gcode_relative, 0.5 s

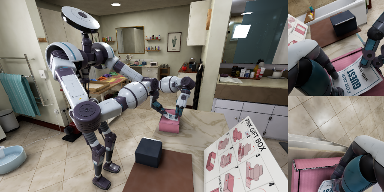R 656 18 101, 73 -2 -68, -56 55 -62, 0, tips 17 47 153, 26 63 155, 9 56 78. L 749 29 91, -20 -2 -98, -11 99 0, 10, tips 22 -37 153, 23 -80 154, 8 -54 93. Base. Camera 835 -812 585, -34 86 -38, 93 36 -3

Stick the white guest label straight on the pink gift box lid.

T1 G91 G1 X0.8 Y-0.9 Z0.4 A0.0 B0.0 C0.0 S7.7
T1 M100 (thumb) 3.5 -4.9 1.0
T1 M100 (index) -1.9 15.2 -2.1
T1 M100 (middle) 0.0 -0.1 10.8
T2 G91 G1 X0.0 Y0.0 Z0.0 A0.0 B0.0 C0.0 S12.4
T2 M100 (thumb) -0.9 1.0 -0.4
